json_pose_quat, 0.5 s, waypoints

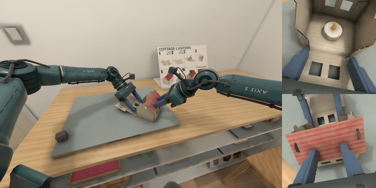R 483 42 103, 14 69 -71, 98 -20 0, 40. L 503 149 43, -14 -69 -71, -98 20 0, 68. Base. Camera 114 23 393, 80 22 -56, 26 -96 0
{"right": {"position": [0.483, 0.042, 0.103], "rotation": [0.241, -0.718, -0.584, -0.294], "gripper": 0.040}, "left": {"position": [0.503, 0.149, 0.043], "rotation": [0.292, 0.587, -0.716, 0.240], "gripper": 0.068}, "base": [0.000, 0.000, 0.000]}

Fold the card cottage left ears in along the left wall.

{"right": {"position": [0.483, 0.042, 0.099], "rotation": [0.238, -0.718, -0.586, -0.290]}, "left": {"position": [0.500, 0.128, 0.042], "rotation": [0.293, 0.586, -0.716, 0.240]}}
